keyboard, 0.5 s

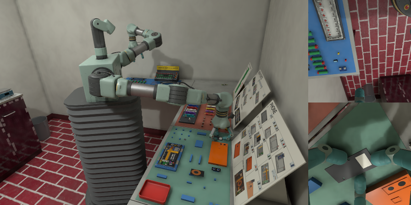R 326 649 881, 0 100 0, 2 0 -100, 37, tips 0 -27 132, 21 13 132, -23 14 132. L -191 328 1657, 0 100 0, 4 0 -100, 142, tips 0 82 147, 71 -41 147, -71 -41 147. Base. Camera 1450, -3 42 91, 100 6 0

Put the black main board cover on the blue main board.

R> r4 s1 x15 thumb 0 -1 0 index 1 1 1 middle -2 1 1
